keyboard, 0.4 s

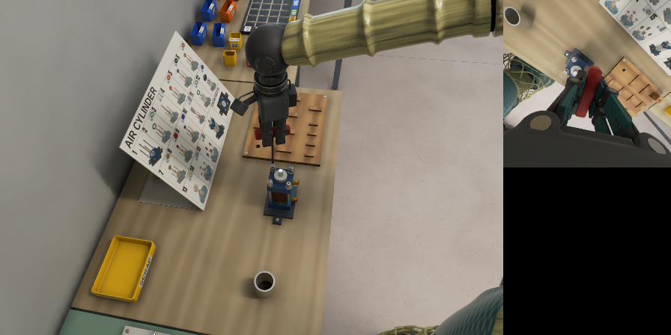R 3 663 540, 0 100 0, -17 0 99, 16. Base. Camera 921, -5 83 56, 100 7 0

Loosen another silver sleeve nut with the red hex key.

> f8 e2 x16
